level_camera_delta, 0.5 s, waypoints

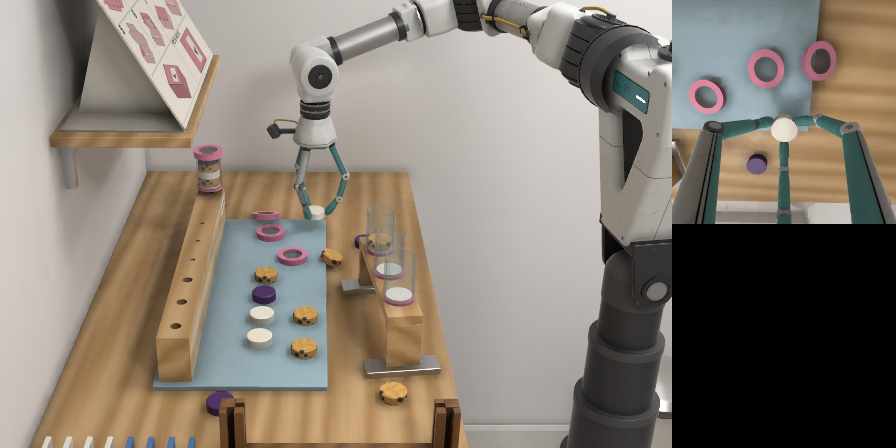R -33 813 1755, 0 100 0, 46 0 89, 38, tips 0 -25 199, 22 13 199, -22 13 199. Base. Camera 868, 1 43 90, 100 -1 0

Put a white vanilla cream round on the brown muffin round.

R571384345500500500496t500502499i499499500m502499500 B500500500
